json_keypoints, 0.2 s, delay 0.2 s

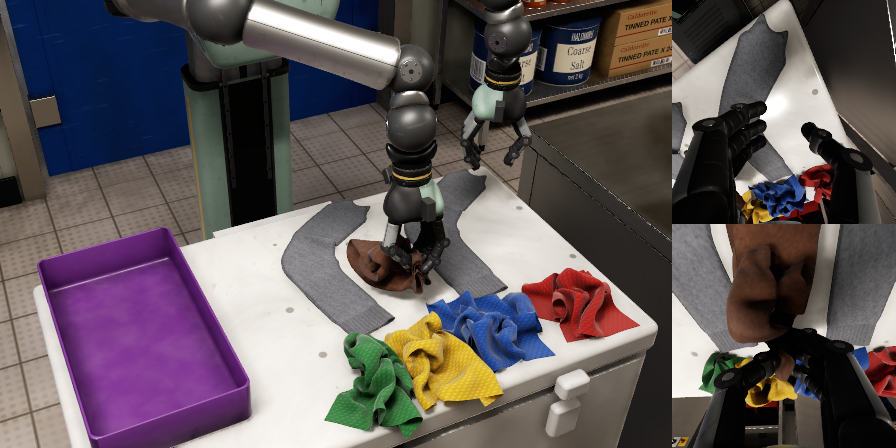R 646 26 928, 14 0 -99, 0 100 0, 3, tips 0 -8 142, 23 7 145, 0 13 147, -23 7 144. L 494 272 971, -1 1 -100, 58 82 0, 40, tips 0 30 145, 23 -28 147, 0 -28 147, -23 -28 147. Base. Camera 1524 -527 1780, -72 34 -60, 43 90 0
{"right": {"points": [628.6, 26.1, 1047.1, 645.7, 14.1, 928.4, 645.7, 37.0, 928.3], "thumb": [0.0, -8.0, 142.2], "index": [23.0, 7.5, 144.6], "middle": [0.0, 12.5, 146.9], "ring": [-23.0, 7.1, 144.3]}, "left": {"points": [494.6, 271.3, 1091.4, 510.9, 297.0, 971.5, 476.2, 248.0, 971.3], "thumb": [0.0, 29.6, 144.9], "index": [23.0, -28.1, 146.6], "middle": [0.0, -28.2, 146.9], "ring": [-23.0, -28.1, 146.9]}, "base": [0.0, 0.0, 0.000]}

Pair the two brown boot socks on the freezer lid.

{"right": {"points": [600.3, 23.0, 1066.7, 626.0, 12.8, 949.5, 626.1, 32.8, 949.4], "thumb": [0.0, -1.8, 139.2], "index": [23.0, 6.6, 143.7], "middle": [0.0, 5.7, 144.0], "ring": [-23.0, 6.6, 144.4]}, "left": {"points": [494.0, 270.9, 1091.8, 510.4, 296.6, 971.9, 475.8, 247.6, 971.7], "thumb": [0.0, 29.7, 144.9], "index": [23.0, -28.2, 146.6], "middle": [0.0, -28.3, 146.9], "ring": [-23.0, -28.2, 146.9]}, "base": [-0.2, 0.0, 0.000]}
